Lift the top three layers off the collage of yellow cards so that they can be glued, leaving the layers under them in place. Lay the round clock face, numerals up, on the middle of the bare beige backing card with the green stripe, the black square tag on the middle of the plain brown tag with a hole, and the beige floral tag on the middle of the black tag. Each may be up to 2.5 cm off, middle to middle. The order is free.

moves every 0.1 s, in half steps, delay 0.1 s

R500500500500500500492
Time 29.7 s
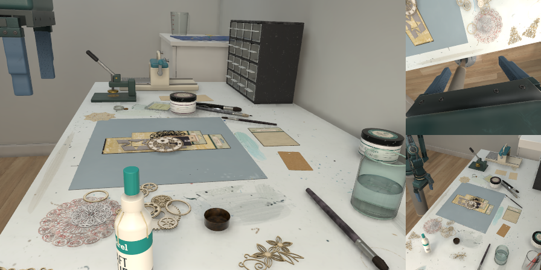C521 R440527366500600500520500402110

R505504506501500498500
R513510517502498494500
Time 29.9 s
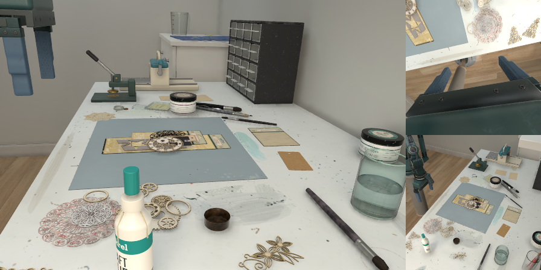C521 R440527366500600500520500402110

R524520535504496488500
R538532557506494482500
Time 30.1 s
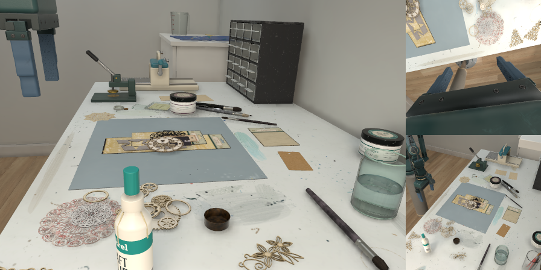C521 R442528368503600501520500402102

R551542573506494477500
R559548582509492474500
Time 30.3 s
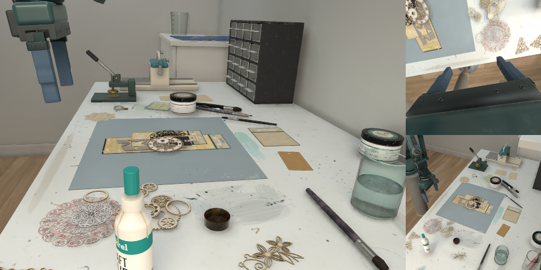C521 R446532375510599503523501403102

R561550583510492473500
R560552585511492471500
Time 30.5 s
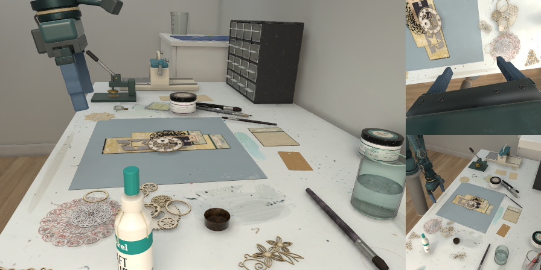C521 R453538384519598507526502403102

R560552588511492471500
R560552585510492473500
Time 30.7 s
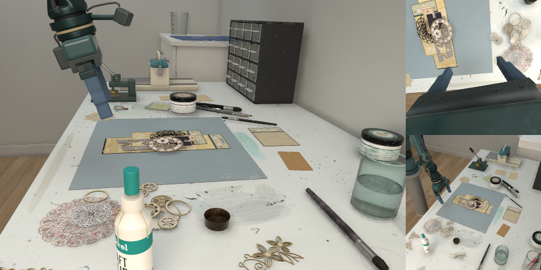C521 R459543393529595511529503404102

R560554585512492474500
R559554582513492472500
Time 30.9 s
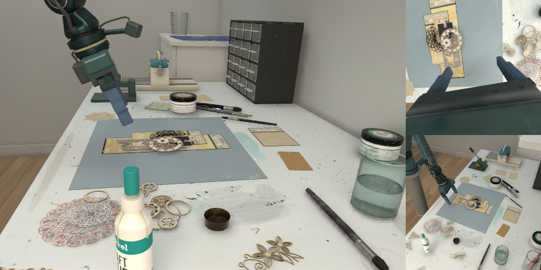C521 R465549402537591516532503405102

R558554581513494472500
R554554576510494475500
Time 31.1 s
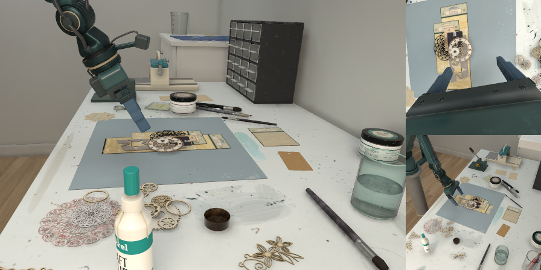C521 R471555411546586521535504406102

R545550564510494480500
R537542549509496484500
